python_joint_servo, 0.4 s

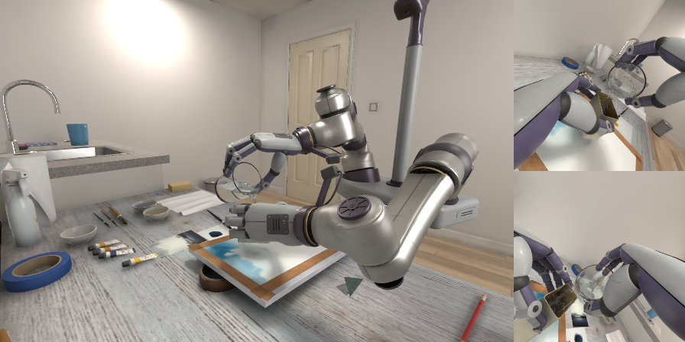R joints -41 78 30 92 -59 -109, 708 156 201, 54 -29 -79, 82 -1 57, 70, tips 17 9 137, 27 95 138, 5 95 138, -15 90 134. L joints 23 75 37 -123 -77 138, 688 206 126, -29 -88 -38, -95 33 -3, 73, tips 21 -23 140, 28 -114 137, 6 -110 138, -17 -112 134. Camera 903 674 337, -39 -90 -21, -92 40 -1
right.servo_j([-0.724, 1.356, 0.531, 1.609, -1.033, -1.905])
right.gripper.move(0.070)
right.move_thumb(0.017, 0.009, 0.137)
right.move_index(0.027, 0.095, 0.138)
right.move_middle(0.005, 0.095, 0.138)
right.move_ring(-0.015, 0.090, 0.134)
left.servo_j([0.405, 1.305, 0.650, -2.139, -1.341, 2.417])
left.gripper.move(0.073)
left.move_thumb(0.021, -0.023, 0.140)
left.move_index(0.028, -0.114, 0.137)
left.move_middle(0.006, -0.110, 0.138)
left.move_ring(-0.017, -0.112, 0.134)

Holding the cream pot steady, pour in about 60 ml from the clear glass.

right.servo_j([-0.734, 1.371, 0.521, 1.577, -1.048, -1.911])
right.gripper.move(0.055)
right.move_thumb(0.019, 0.041, 0.132)
right.move_index(0.026, 0.077, 0.136)
right.move_middle(0.005, 0.084, 0.136)
left.servo_j([0.406, 1.305, 0.651, -2.138, -1.341, 2.417])
left.gripper.move(0.058)
left.move_thumb(0.022, -0.040, 0.138)
left.move_index(0.027, -0.110, 0.138)
left.move_middle(0.005, -0.102, 0.138)
left.move_ring(-0.018, -0.112, 0.134)
